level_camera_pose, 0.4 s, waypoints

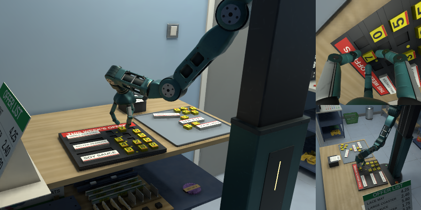R -124 537 1328, 1 100 1, -51 1 -86, 42, tips 0 -29 152, 25 15 152, -25 15 152. Base. Camera 1377, 2 32 95, 100 -5 0
R469634582501600501449501414042t500500500i500500500m500500500 B500500500

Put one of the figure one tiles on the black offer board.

R505629595500600500459500409042i500501500
